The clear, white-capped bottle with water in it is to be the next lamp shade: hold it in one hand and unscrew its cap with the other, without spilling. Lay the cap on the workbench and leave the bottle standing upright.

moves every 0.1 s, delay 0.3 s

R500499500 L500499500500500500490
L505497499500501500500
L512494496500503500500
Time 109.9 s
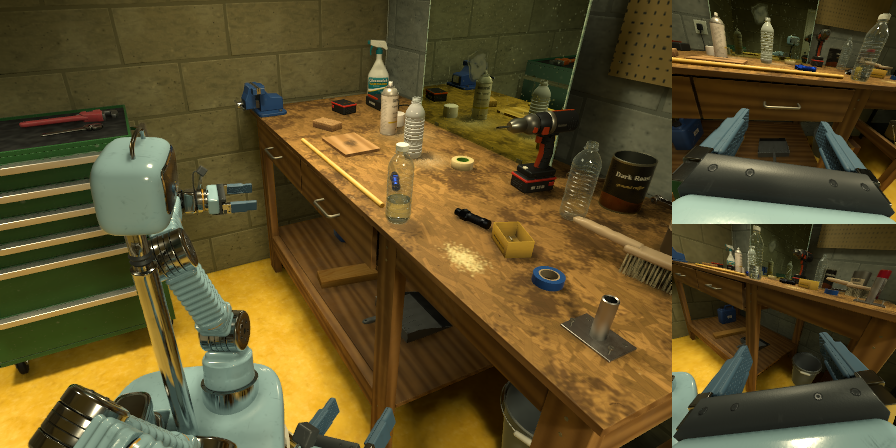C530 R508653365551507585582466454094e406640350 L439646547596507527527507404094e407636455

L523488491499506501500
L535483486499509502500
L543480482499511502500
L546478481499512501500e504500500
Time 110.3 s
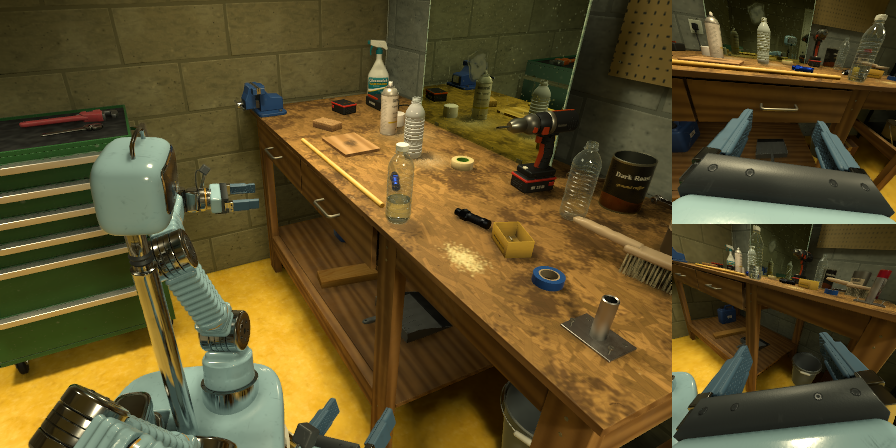C530 R508653364552507585582466453094e406640350 L443645546597507525524507403084e407636455

L546478481499512501500e504498503
L547478481499513501500e503497506
L547478480499513501500e502497508
L547479480499512502500e503497510
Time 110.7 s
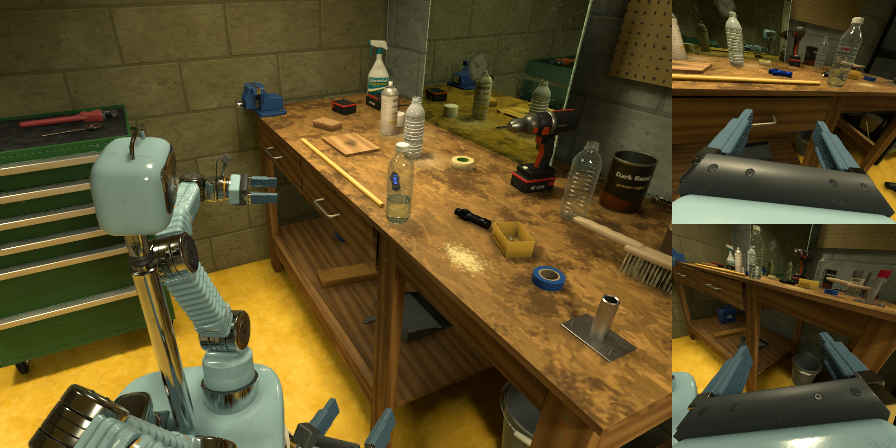C530 R508653364552507585582466453094e406640350 L460637538599510509509506401084e408637453

L546480480499512501500e504496513
L546480479499512501500e504495516
L546480480499512501500e506494519
L546481480499512501500e508494522
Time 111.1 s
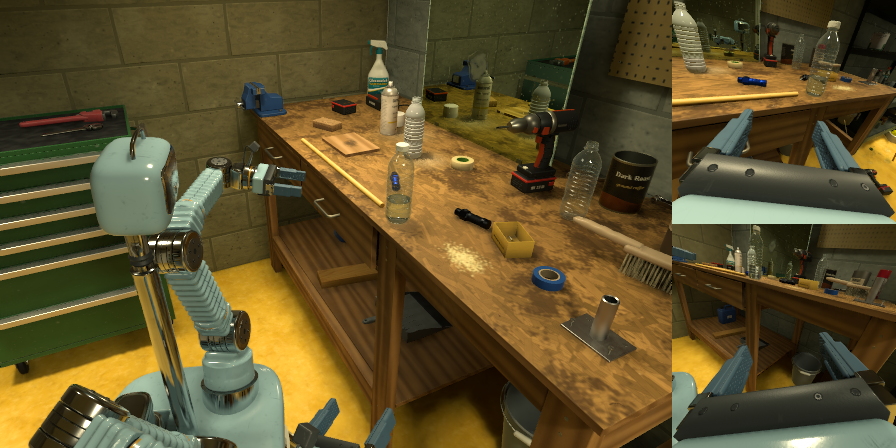C530 R508653364552507585582466453094e406640350 L480628529599514491491505401084e409635456

L546483479499512501500e509494524
L547484478499512501500e511495527
L545485478499512501500e512496528
L544487479499512501500e514497530
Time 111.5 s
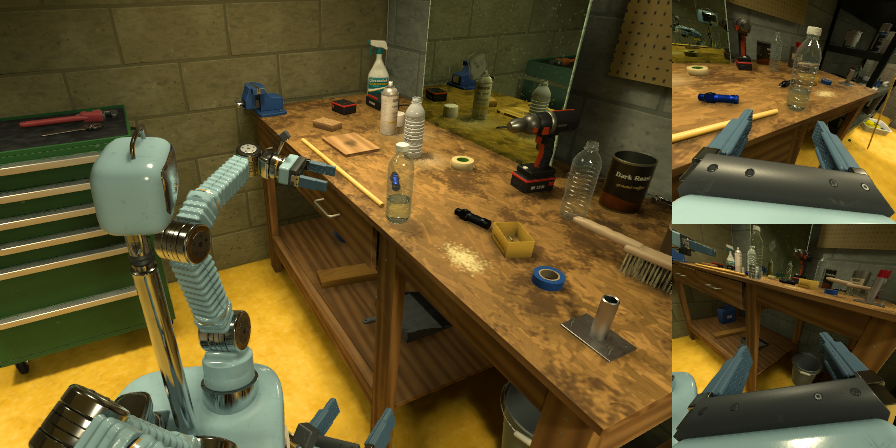C530 R508653364552507585582466453094e406640350 L500621520595516474473503404084e412633464

R499498501 L536491482499510501500
L527495486499507500500
L515497492
L506498497499501500500
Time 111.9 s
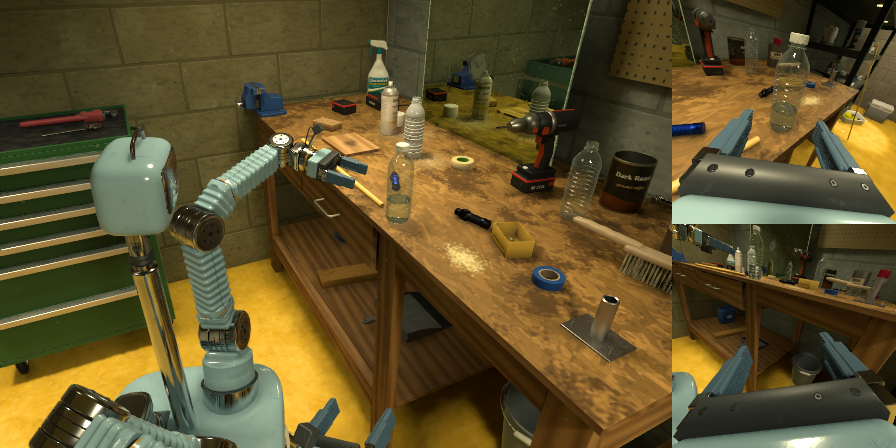C530 R508653365552507585582466453094e406640350 L518616510589518458457501410084e417631475

hold
hold
L499499501500500499500
hold
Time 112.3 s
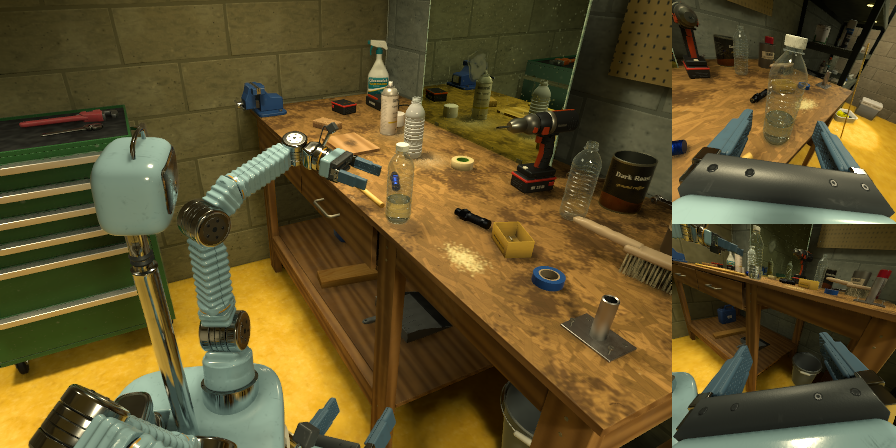C530 R508653365552507585582466453094e406640350 L524615507587518453453500412084e420631481

hold
L499498501
hold
L503499499
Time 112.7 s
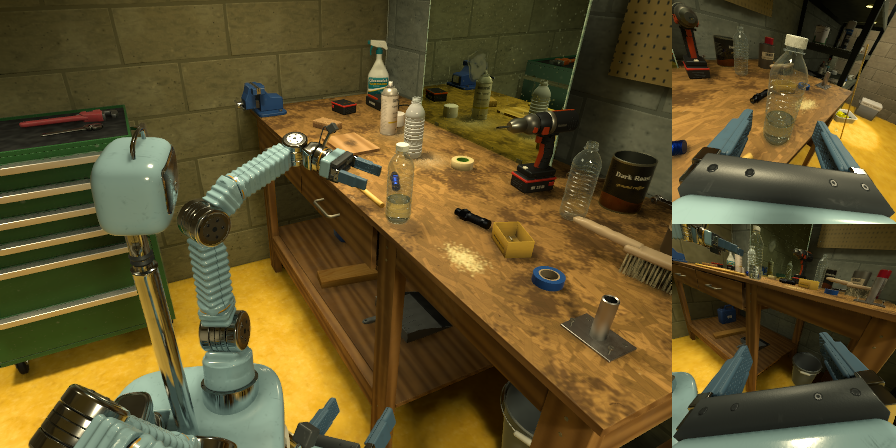C530 R508653365552507585582466453094e406640350 L524615507587517453453500412084e420631481

L510499495500500500497
L519499491
L528498486500500500497
L533498484e514500508
L535498483e516501508
L529498485
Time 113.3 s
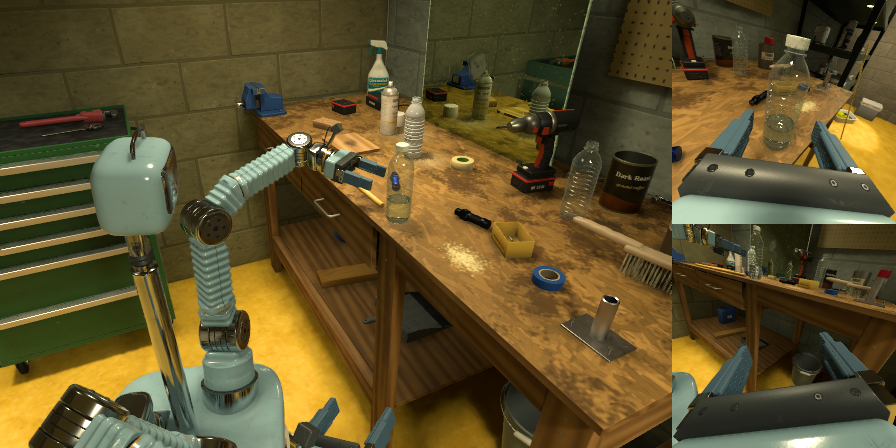C530 R508653365552507585582466453094e406640350 L528615505587517453452500412081e421631483

L521498489500500500497
L513498493500500500496
L507499496500499500497
hold
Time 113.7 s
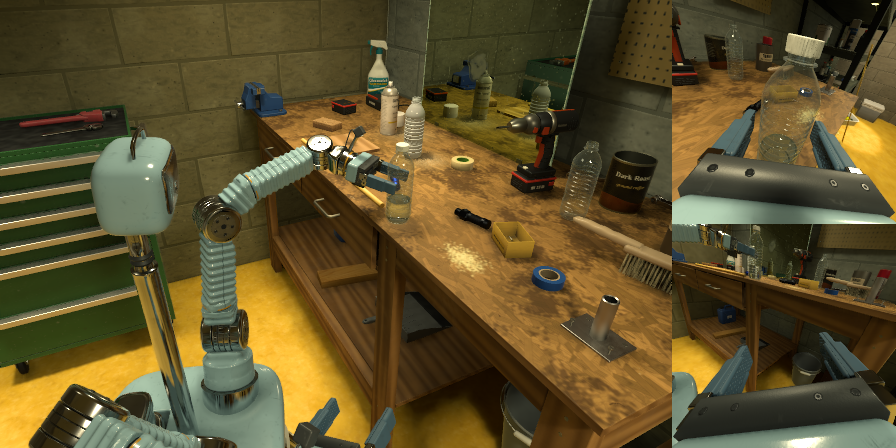C530 R508653365552507585582466453094e406640350 L542615498586518453452500412078e427631486

L500498499500500499497
L499498501
L499498501500500500497
hold
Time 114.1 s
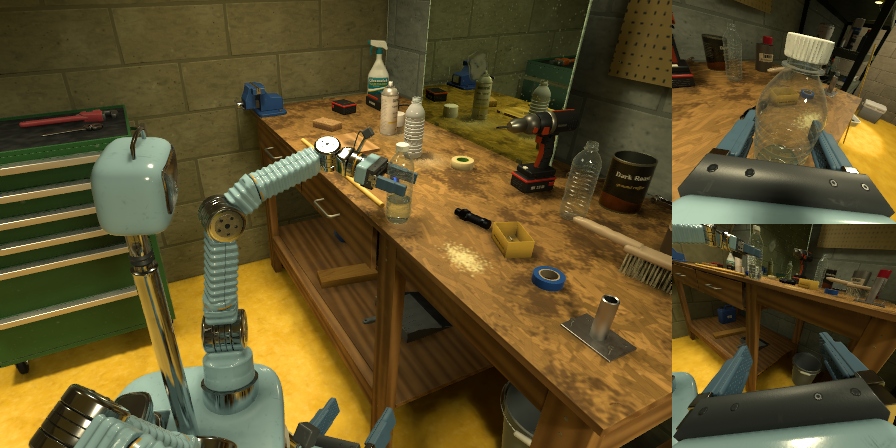C530 R508653365552507585582466453094e406640350 L546615495587518454453500412072e429632487

L499498500500500500497
hold
hold
L499497500500500500497
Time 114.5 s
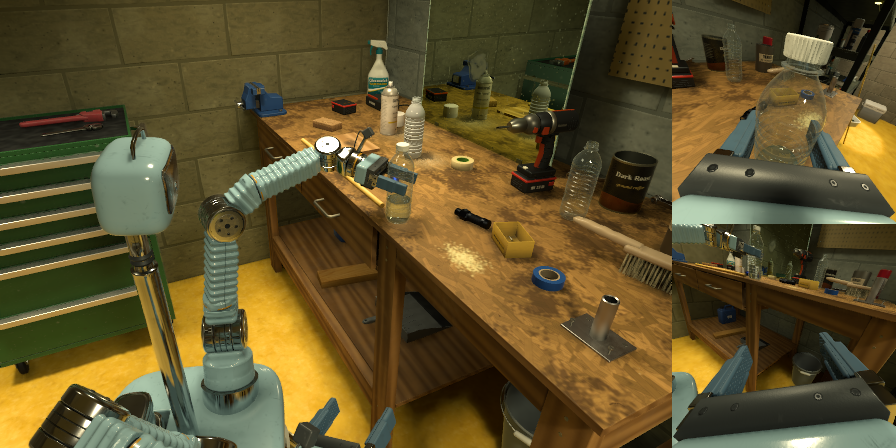C530 R508653365552507585582466453094e406640350 L546615495587518453453500412066e429632487

L499493500
L498488500
L498485501500500500497
L499485501
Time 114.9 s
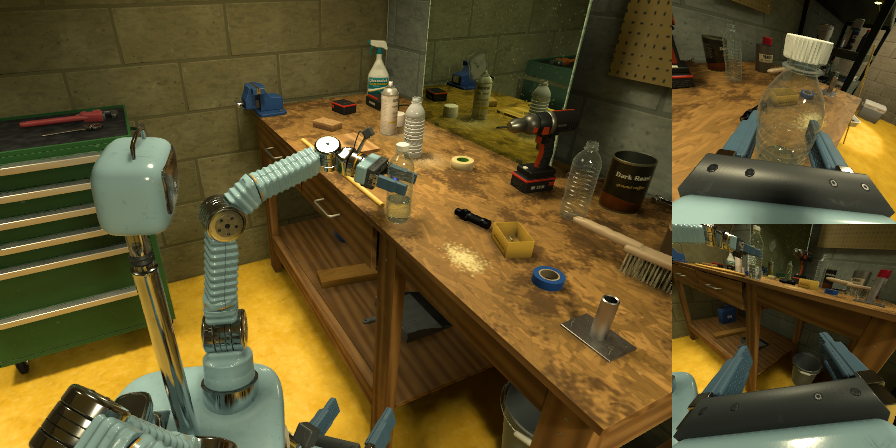C530 R508653365552507585582466453094e406640350 L546615495587518453453500412063e429632488

L499487501
L499491500500500499497
hold
hold
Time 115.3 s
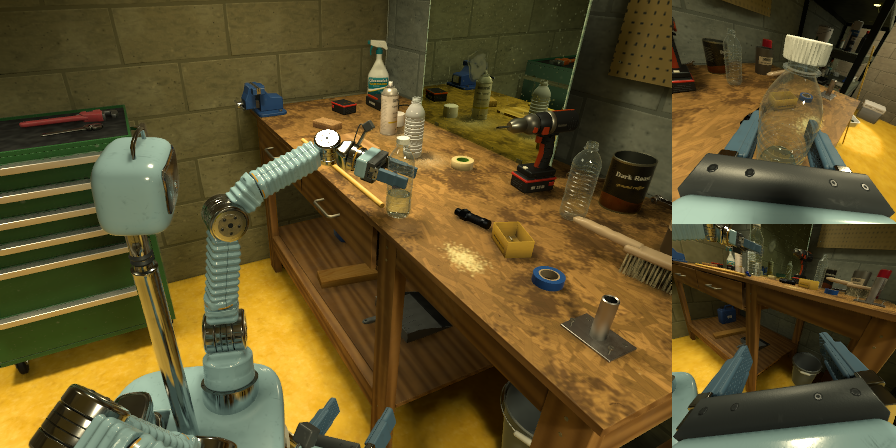C530 R508653365552507585582466453094e406640350 L546610496587518453453500412061e431632489

hold
L498498500
R499498501500500500497 L497498499
R498495507498501501500 L493498494
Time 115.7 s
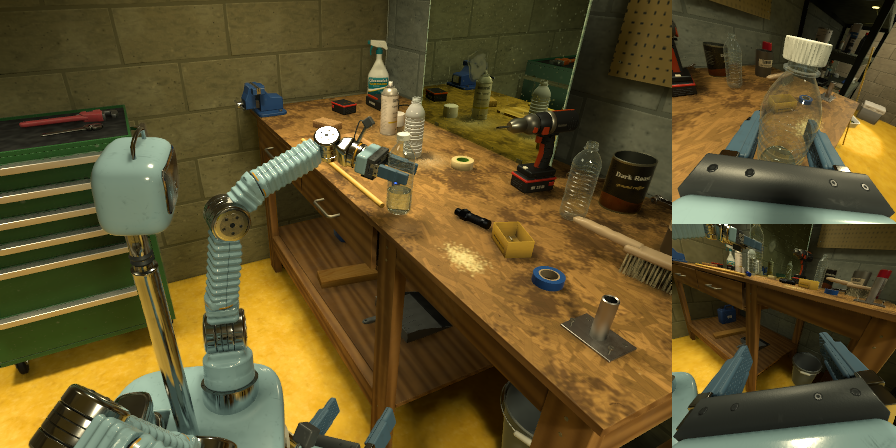C530 R508653365552507585582466453094e406640350 L546608495587517453453500412059e432632489

R496492514496502503500 L487498488501501500500
R493487525492502505497 L477498478504503497500e480497477
R492483532490503506500 L470500470507504495500
R491480537489504507497 L465502462510506493500
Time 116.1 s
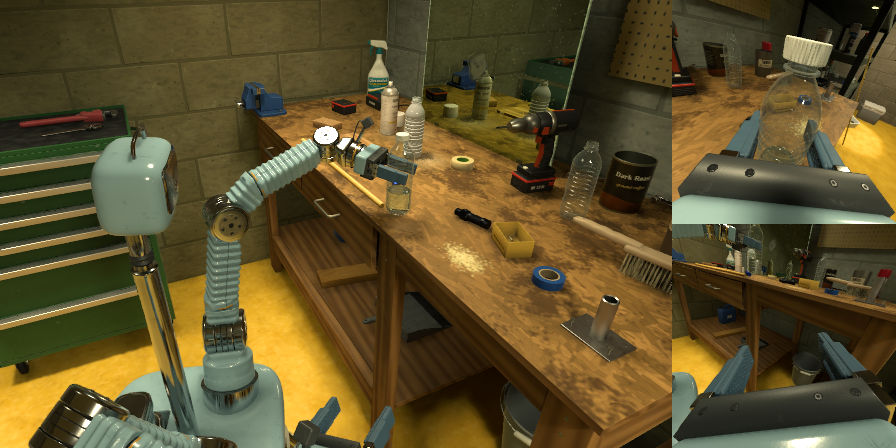C530 R508653366552508585582466453091e405640350 L545608495587517453453500412059e431632488

R490478540488505508500 L463506459511507492500
R490478541488505508497 L464511457511507492500e465506466
R490478541488504508500 L467516456511507492500e466508466
R490479540488504509497 L472522455512507492500e468510471
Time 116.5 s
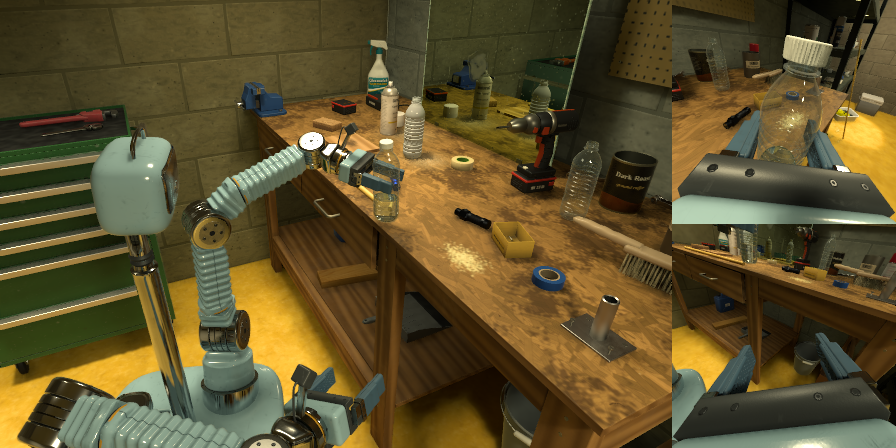C530 R505647378554523581583468454085e398641355 L534609483585516450448511415059e420631477

R490479540488504509500 L477527456512507492500e470511477
R490479540488504508497 L482533459512507493500e474511482
R490479541488504508500 L487538460512507493500e478510485
R490480541488504508497 L493541463511507492500e484507490
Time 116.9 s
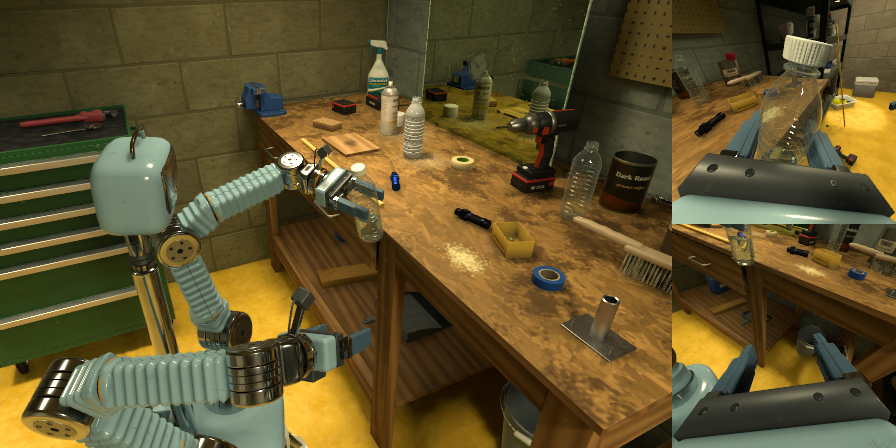C530 R502638395555544571584470454079e396640364 L520616465582514444443531424059e405634464

R491481540489504508500 L498543467511507492500e490504495
R492482539489504508497e524491524 L502542472511507493500e497502498
R493484537490504507500 L504538477510506494500e502500500
R496490529492503505497 L504528484507504496500
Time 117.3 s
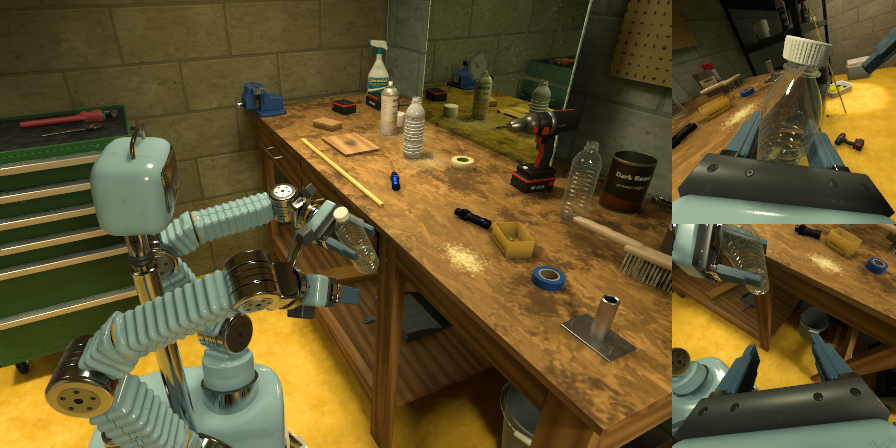C530 R498630412552563558585473454073e401637372 L515631448578514439441549436059e395638458

R498496519495501503500 L502518490505503497500
R499499509 L500507495
L500502498
R499498501500500500500
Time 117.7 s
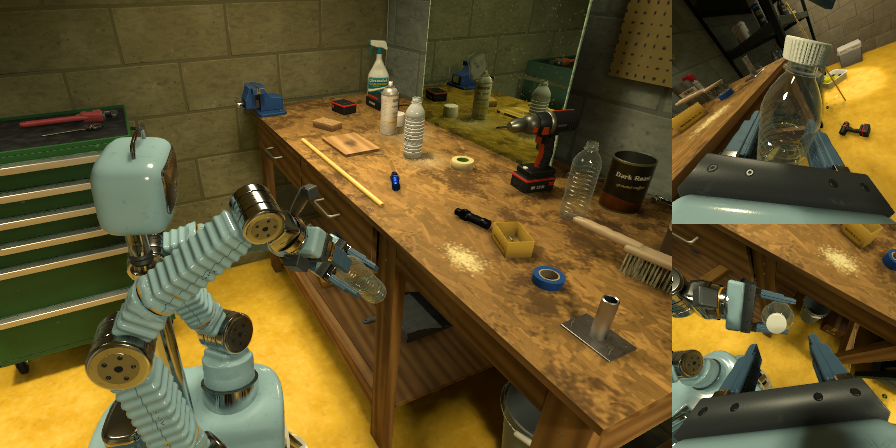C530 R496624426548575545584475453067e411633382 L516647439574515435442562448059e395639457

hold
hold
hold
hold
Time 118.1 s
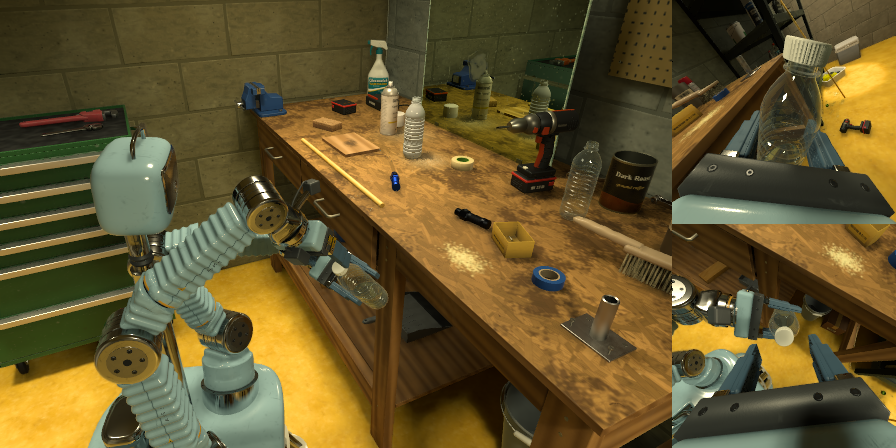C530 R496624429547577544585475453067e413633383 L516650437574515434442564450059e395638458

L499498500
R499497500 L499497500
hold
L499497500
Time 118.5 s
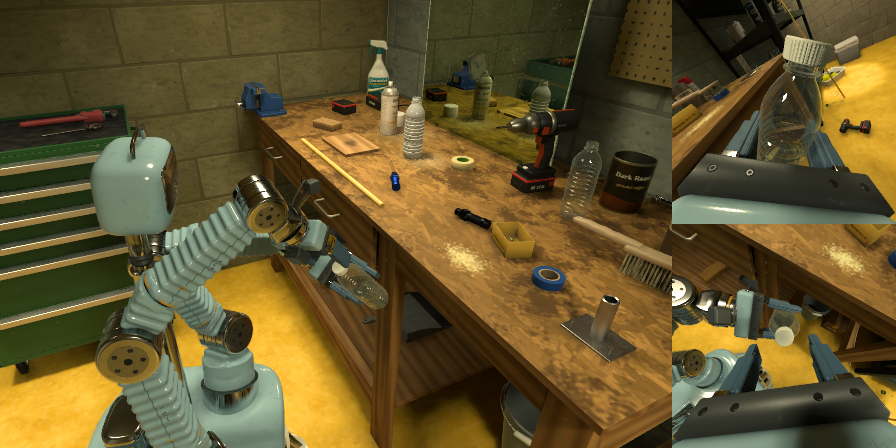C530 R496624429547577544585475453067e413633383 L516650437574515434442564450059e395638458

R499499500
hold
R499499500500500500479
R501501501
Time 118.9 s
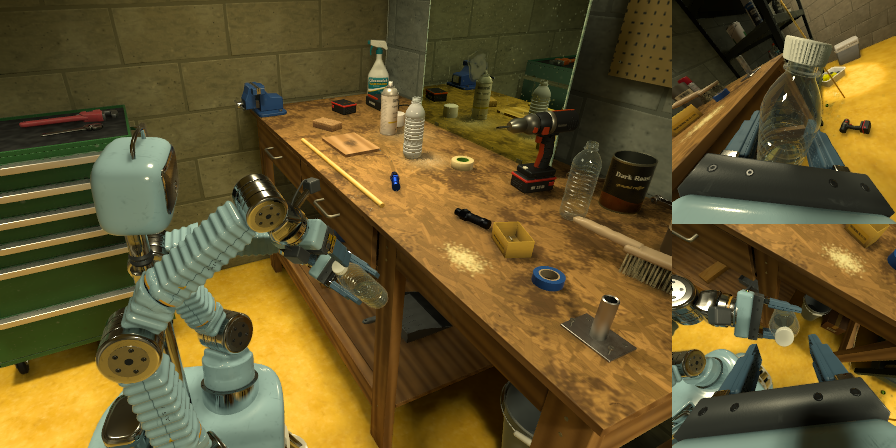C530 R496624429547577544585475453067e413633383 L516649437574515434442564450059e395638458

R503506504
R506510507
R508513509
R509514508
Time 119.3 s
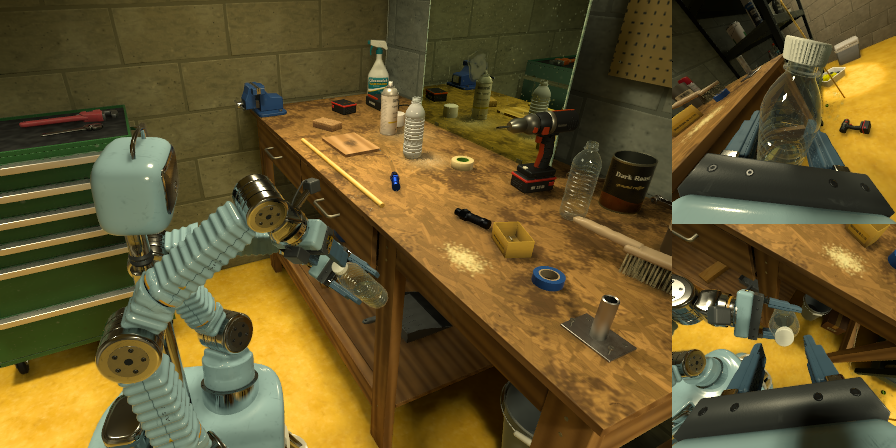C530 R496624429547577544585475453047e413633383 L516649437574515434442564450059e395638458

R507512507
R504507504
R501502502
hold
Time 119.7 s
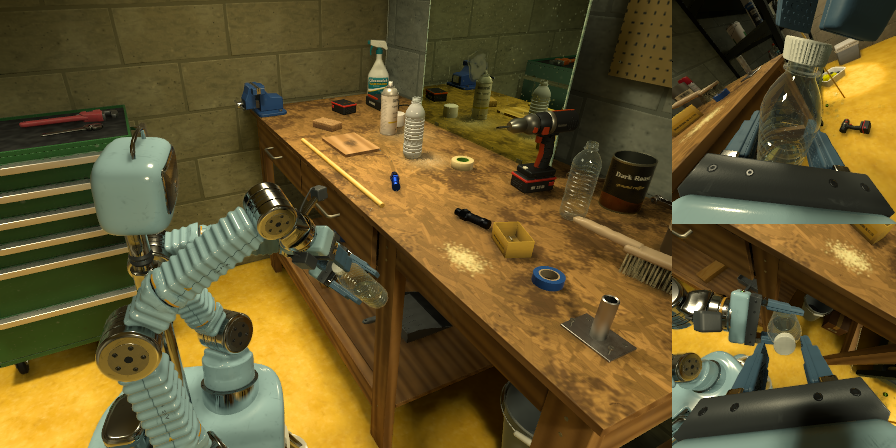C530 R499630432547577544585475453046e413633385 L516649437574515434442564450059e395638458

R499499500500500500478
hold
hold
hold
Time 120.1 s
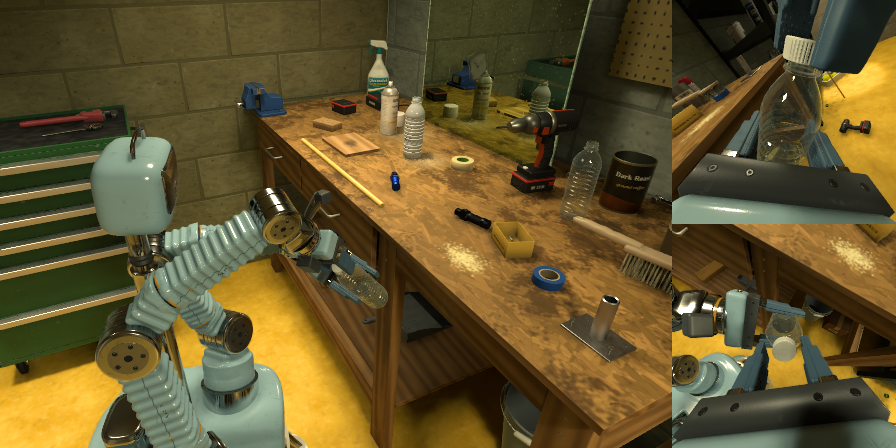C530 R501632433547577544585475453046e412633385 L516649437574515434442564450059e395638458

hold
R499498500500500500493
hold
hold
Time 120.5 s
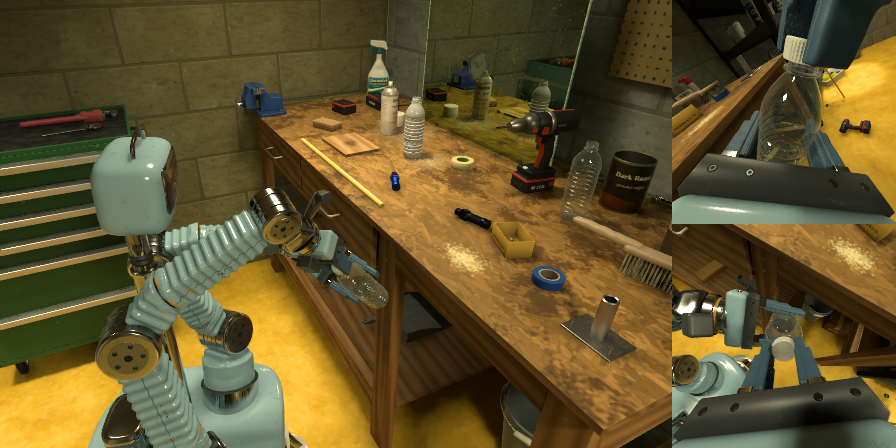C530 R501632433547577543585475453030e412633385 L516649437574515434442564450059e395638458

R499499500500498499500
R499499500495491495500
R499498500489481489500
R499498500483470483500
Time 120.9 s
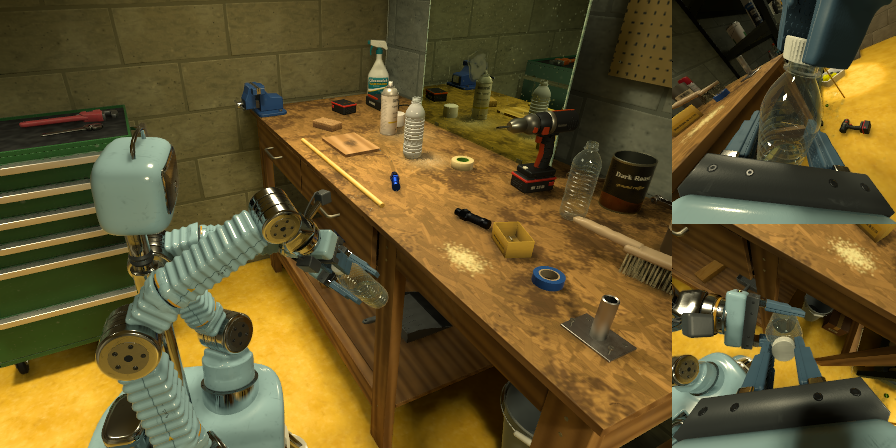C530 R501632433547577543585475453030e412633385 L516649437574515434442564450059e395638458

R499498500478463478500
R499498500476460476500
R499498500475458476500
R499499500476458477500
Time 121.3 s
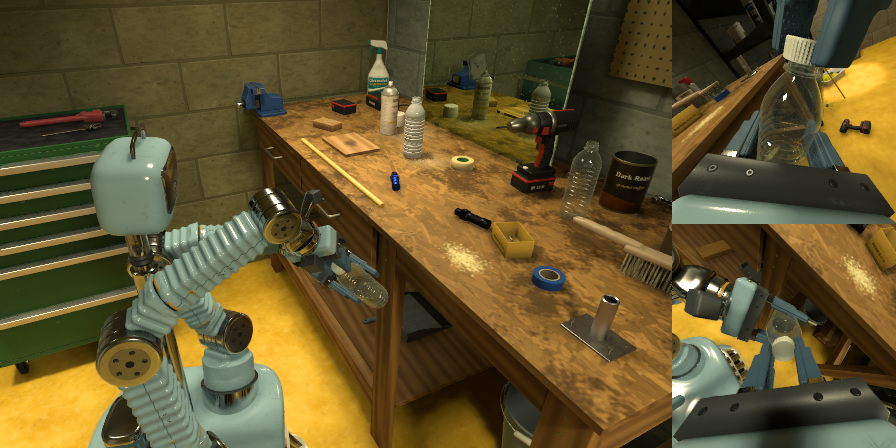C530 R501632433547577544588457480030e414633380 L516649437574515434442564450059e395638458

R499499500476458476500
R499499500475458476500
R499498500475458476500
R499499500476458476500
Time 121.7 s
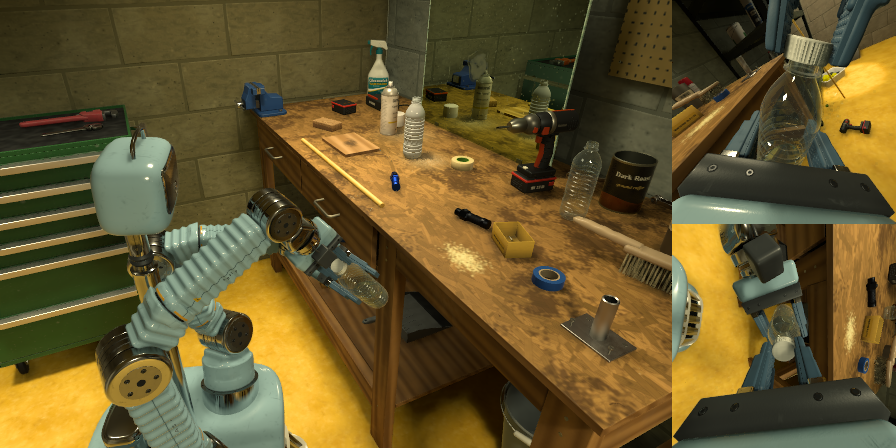C530 R501632433547577543561436547030e419632371 L516649437574515434442564450059e395638458

R499499500476458476500
R499499501475458476500
R499499501475459477500
R498499500475458476500
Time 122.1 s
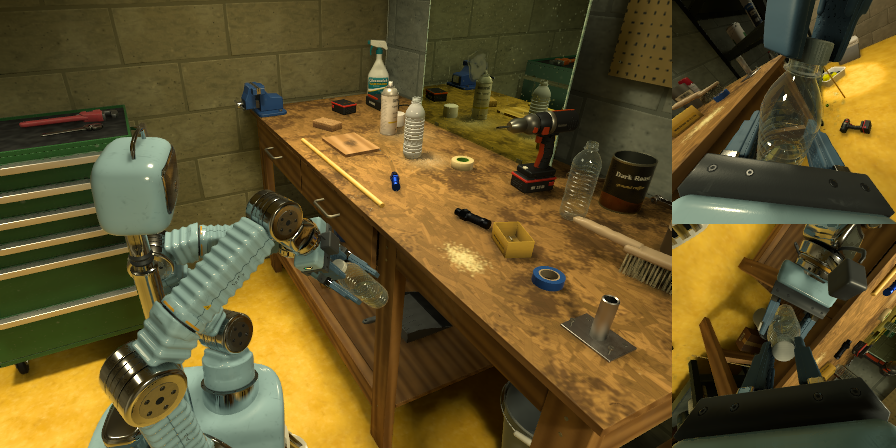C530 R501632433547576544499451587030e425633363 L516649437574515434442564450059e395638458

R498499500476459476500
R499499500475458476500
R499499500475459477500
R499499500475458476500
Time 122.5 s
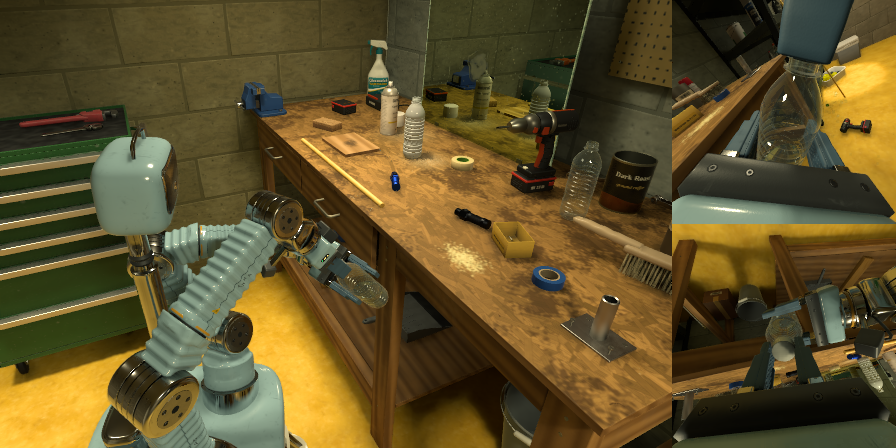C530 R501632433547577544437495578030e430633359 L516649437574515434442564450059e395638458

R498499500475458476500
R499499500475458476500
R499499500475458476500
R499499500475458476500
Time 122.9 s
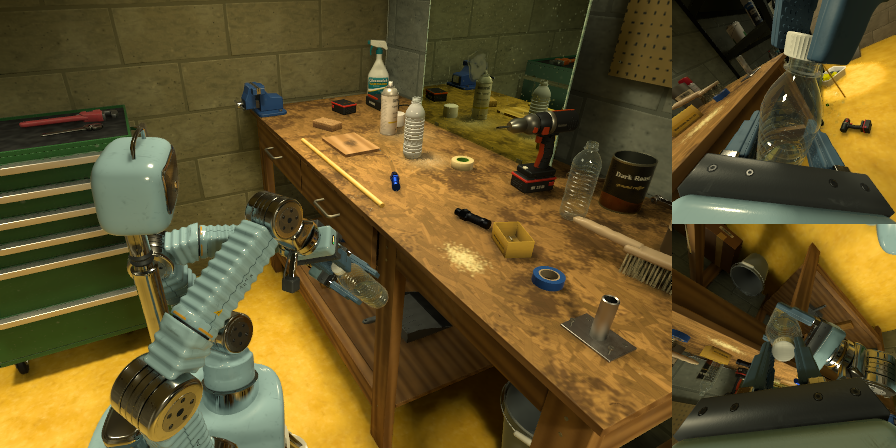C530 R501632433547576544412541523030e432634358 L516649437574515434442564450059e395638458

R499499500475459476500
R499499500475459476500
R499499500475458476500
R499499500475458476500
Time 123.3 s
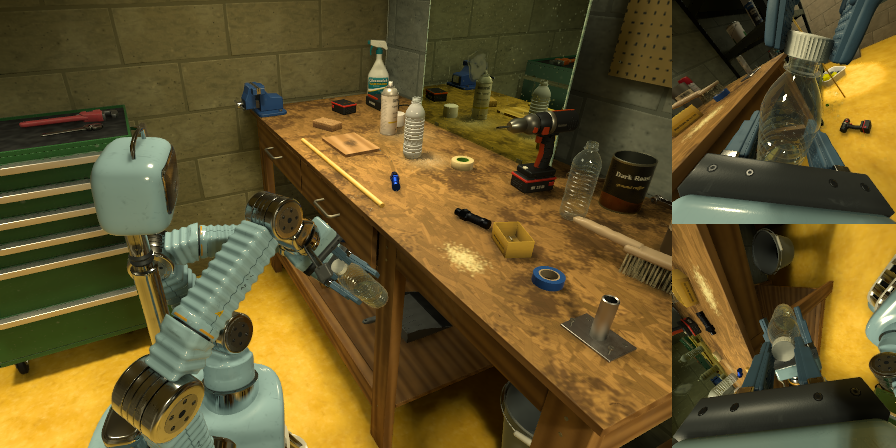C530 R500632433547577544438564455030e432634357 L516649437574515434442564450059e395638458

R499499500476460476500
R499498500480466480500
R499498500484474485500
R500499500491486492500
